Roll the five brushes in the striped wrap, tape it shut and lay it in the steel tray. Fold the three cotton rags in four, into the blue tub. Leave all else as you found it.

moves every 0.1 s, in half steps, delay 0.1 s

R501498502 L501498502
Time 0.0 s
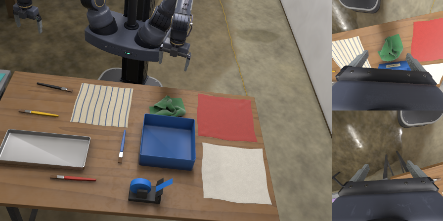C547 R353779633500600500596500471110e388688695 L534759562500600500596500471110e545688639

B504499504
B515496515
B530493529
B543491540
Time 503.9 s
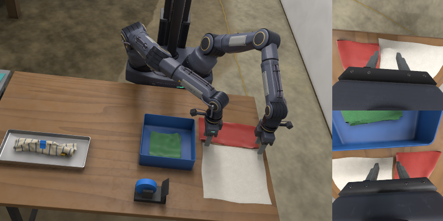C547 R576803493500600495503505600050e514734544 L635803488500600495497495400050e627710562

R497502555503506500500 L497502555504506499500
R497504571504504499524 L500504568503504500526
R496508579504504499500 L500506574503504500500
R497510576504506499509e477478504 L498508572504506499521
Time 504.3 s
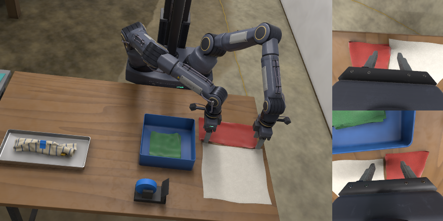C547 R576804506500600497507503600076e508727545 L635804500500600497493497400071e629704570

R498510559504506499500e484490500 L498510559504506499500
R498512541503504500500 L498512541503504500500
R498514523 L500514521503502500500
R498518510 L499518508
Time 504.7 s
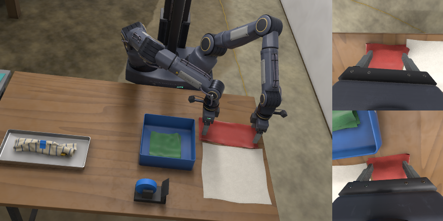C547 R576807517500600499510501599085e506725545 L635807511500600499489499401085e629701574

R498520501 L497522503
R498522501 L498522501
R498518501 L498516501
R498514501 L498512501
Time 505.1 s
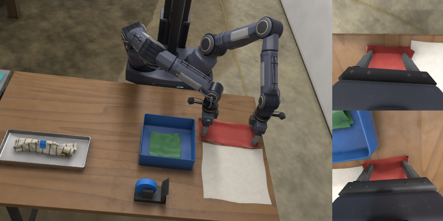C547 R576812518500600500510500599085e507727544 L635812511500600500489500401085e630703571

hold
R496506501500502500500
R497506503 L498506501500502500500
R497506505498504501500 L500506503500506500500
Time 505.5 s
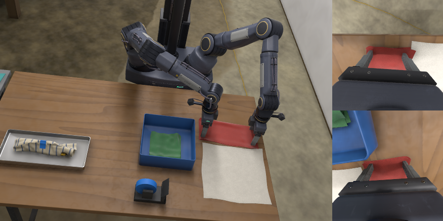C547 R576812518501600500511500599085e507728544 L635812511500600500489500401085e630703571

R496506511498506501500 L498506504498506501500
R497506515500506500500 L498506504498506501500
R497506521500504500500 L500506506500506500500
R498504523500506500500 L500506506500508500500
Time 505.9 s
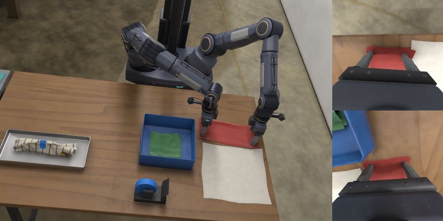C547 R576812520501600500515500599085e507726545 L635812511500600500485500401085e630703571

R499506527501510502500 L499506508500510500500
R500506531501512502500 L499506508500512500500
R500504537500512500500 L499506508500514500500
R500504540500514500500 L498506510500516500500
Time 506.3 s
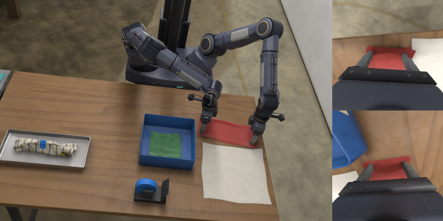C547 R577812525500600500522500597085e507723546 L635812512500600500478500402085e631703572

R501506541501514502500 L498506510500514500500
R501506541501514502500e504494505 L498506510500514500500
R502504543500514500500 L498506510500516500500
R502504543500516500500 L496506511500518500500
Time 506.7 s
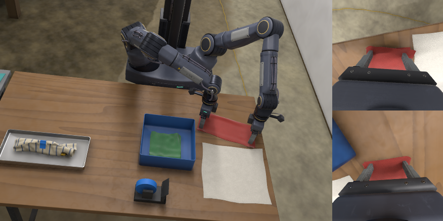C547 R578812532501600500532500595085e508720548 L634812513500600500468500405085e631703573

R504506544501516502500 L495506512500518500500
R504506544501516502500 L495506512500516500500
R506504544501516502500 L493506511498516501500
R506504544501516502500 L492506512498518501500
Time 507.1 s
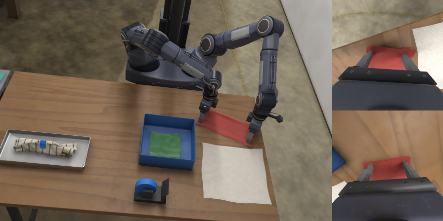C547 R579812541501600499544500590085e510717551 L633812515500600500457500410085e632702575

R505506543500516500500 L492506512500516500500
R505506540500514500500 L492506512500514500500
R505504540501514502500 L491506511500514500500
R507504539501514502500 L491506511500514500500
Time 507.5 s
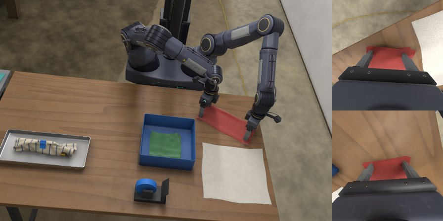C547 R581812549501600499554500584085e513714554 L631812516500600500446500416085e632702576

R506506535501512502500 L491506511498514501500
R503506531501512502500 L491506511500514503500
R503504529500510500500e510500505 L492506509501510502500
R504504526500508500500 L494506508500508500500
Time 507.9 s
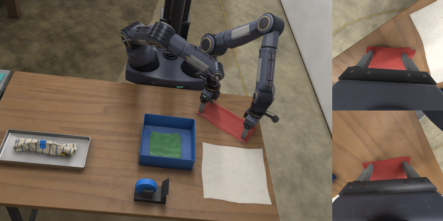C547 R583812555500600499562500579085e516713556 L630812518500600500438500421085e632701576

R503506521501506502500 L494506508498506501500
R500506518501504502500 L494506508500506503500
R500504516501504502500 L494506505501506502500
R499504514501504502500
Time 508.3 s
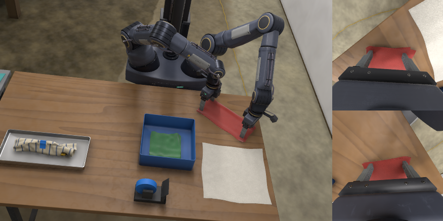C547 R584812558500600499565500576085e517712557 L629812519500600500434500424085e632701577

L495506504498502501500
R498506507500502500500
hold
hold
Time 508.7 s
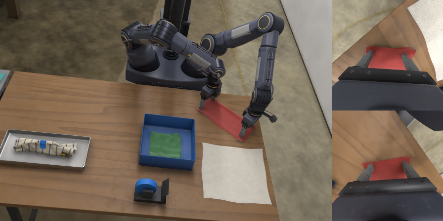C547 R584812559500600499567500574085e518712558 L629812519500600500433500425085e632701577

R497494505 L497494503
R497482505 L497482503
R497472503 L498472501
R498468501500498500500 L498468501
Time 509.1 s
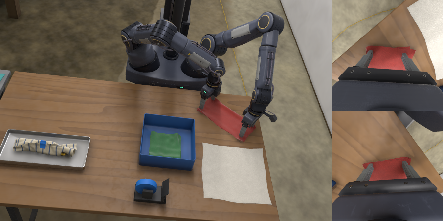C547 R584810559500600500567500574085e516711558 L629810519500600500433500425085e631699579

R497476497500488500500 L500474506500490500500
R495484494499478498500 L501484510501478502500
R492488488499474498500 L505488515501472502500
R490490482499472498497 L507490520501472502497
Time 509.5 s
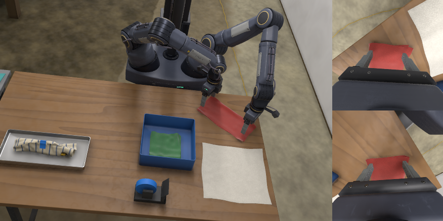C547 R584805558501600499558500581085e514710558 L629805520499600500442500419085e630697582

R489492478499474498500 L509492526501474502500
R487494472499474498500 L510492531500474500500
R487494469499472498500 L510492533500474500500
R487494469500472497500 L510494536501472502500
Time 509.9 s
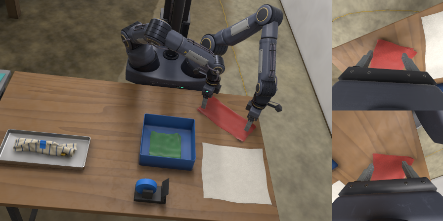C547 R581804552502600499540500591082e509711555 L632804526498600500459500409082e629694587

R488496471500474497500e478518480 L509494535500474503500
R490496469499474498500 L509494532500474503500
R491496471499474498497 L506496532501474502500
R494498471499474498500 L503498531501474502497
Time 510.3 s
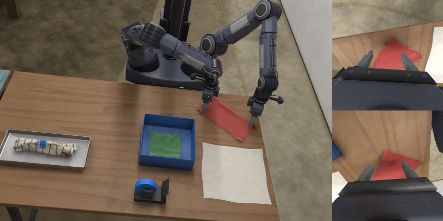C547 R579803545503600499521500598082e505714551 L634803533496600500479499402082e628692592

R496500474500474500500 L498498528500472500500
R501500476500472500500 L496498527500472500500
R505498475499472498500 L491498526500472500500
R508498475499472498500 L488500526500472500496
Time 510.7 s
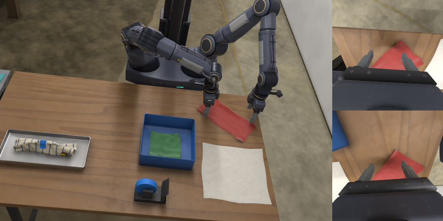C547 R579803539504600500500500600079e504717549 L634803539496600499500499400079e626689595

R510500475500472500500 L485500529500472500500
R512500474500472500500 L484498527501472502500
R513500476499472498497 L480498525500472503500
R515500477499472498500 L478500524500472500500
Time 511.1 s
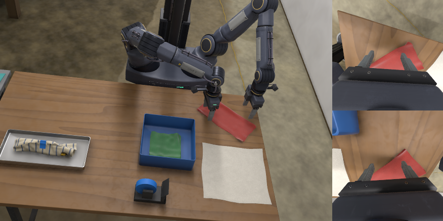C547 R582803534504600501479500598079e506722547 L631803544495600499521500402078e624687599

R517500480499472498500 L480500522500472500500
R517500483499472498500 L479500518500472500497
R517502486502472499500 L478500514500472500500
R517502489500472500500 L477502509498472501500
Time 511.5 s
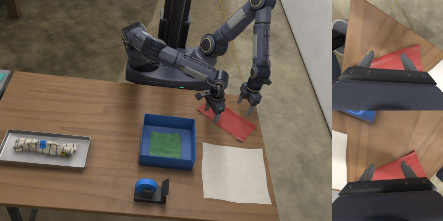C547 R586803529505600502458500591076e509726546 L626803549496600498542500409078e622686602

R518504493497474500500e519524494 L478504505500474503496
R520504496497476500497 L476506502500476503500
R523510496498478501500 L473508499498478501500
R524512498497478503500 L472512501498478501497
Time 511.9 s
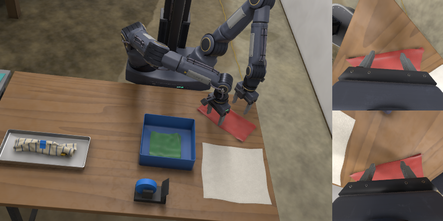C547 R590805527504600502442500581073e514731545 L621805549495600496558500419074e621686601

R523514496497476503500 L472512501498476501500
R521512497497476503497 L474512501498476501500
R516510500497478503500 L482510500498478501500
R508506501497480503500 L487506500497480503500
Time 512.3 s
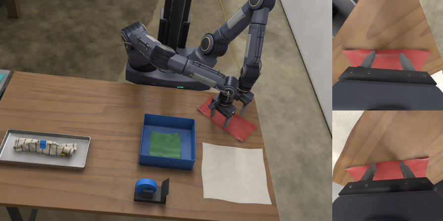C547 R596808526501600501427500568070e521735546 L616808549495600494573500432071e621686598

R504502499498486501500 L491502502498486501500
hold
hold
hold
